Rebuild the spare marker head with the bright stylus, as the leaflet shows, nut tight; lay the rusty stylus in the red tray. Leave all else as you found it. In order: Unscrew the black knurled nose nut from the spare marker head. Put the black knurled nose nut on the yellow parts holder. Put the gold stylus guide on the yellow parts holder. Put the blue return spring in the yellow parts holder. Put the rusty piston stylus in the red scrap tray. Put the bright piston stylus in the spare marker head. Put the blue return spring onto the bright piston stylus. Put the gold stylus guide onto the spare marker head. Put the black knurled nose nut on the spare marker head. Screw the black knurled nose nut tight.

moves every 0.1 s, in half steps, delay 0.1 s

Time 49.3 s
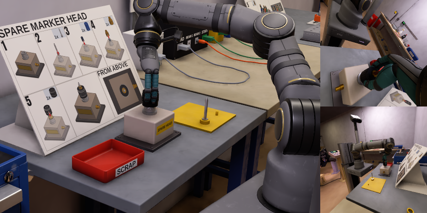C520 R503604548500600499508499400031t513516604i520560605m505560605e568564541

hold
hold
R500498500503508499500t501513497i499492498m500494498
R500498500503518499500t501505499i500497499m500498499e514486497
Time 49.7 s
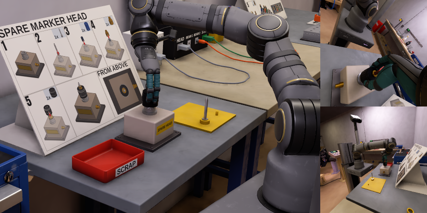C520 R503604548500600499515499401031t513516604i520560605m505560605e566564541

R500498500500538500500t500499500i500501500m500501500
R502498501500560500500t500499500i500502500m500502500
R502498501500586500500t501499500i500502500m500502500
R500496500502608501500t501498500i500503500m500503500
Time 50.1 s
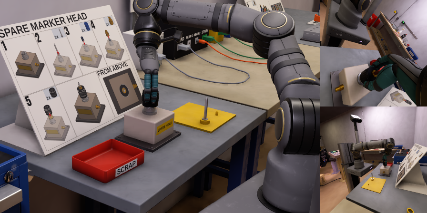C520 R503604548500600500497500400035t512514604i520561605m505561605e571562541

R499494502502622501500t501496500i500505500m500504500e601438454
R499494502499628502500t500497500m500504500
R499498502499628502500t500499500
R499498502499628502500
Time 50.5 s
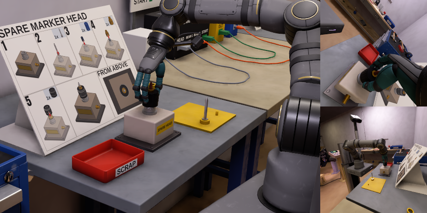C520 R503604548500600501434501424042t513511604i520566605m505565605e587553534

R499498502500628500500
R501498503500628500500
R501498503502628501500
R501502503502624501500e442430346
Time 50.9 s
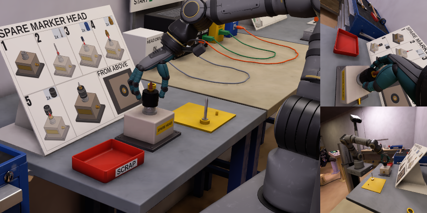C520 R503603549501600500400501492043t513511604i520567605m505567605e593537515

R502506501500616500500e441456378
R500510500499606502500
R501506503499600502500
R499504502499600502500
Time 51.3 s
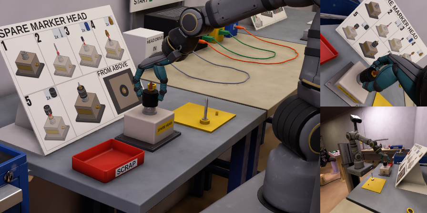C520 R503604549501600500420500560043t513511604i520567605m505567605e584528492

R498500503500604500500
R498498503502614501500
R499496502502620501500
R501496503502626501500
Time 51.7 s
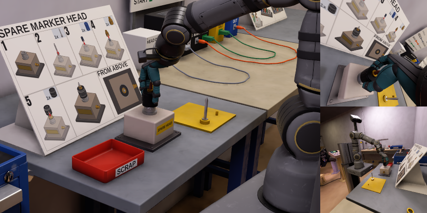C520 R503604549501600499470501595043t513511604i520567605m505567605e575527487

R500498500500626500500
R500500500501626498500
R499500497501626498500e385540504
R501500498500626500500
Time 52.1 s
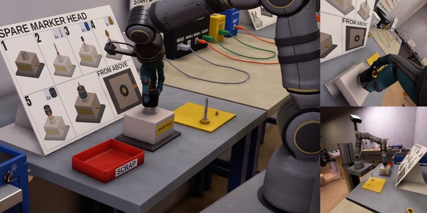C520 R503604549500600500544500590043t513511604i520567605m505567605e558530488

R499498497500626500500
R500498500500626500500
R500500500498618499500
R500500500498582499500
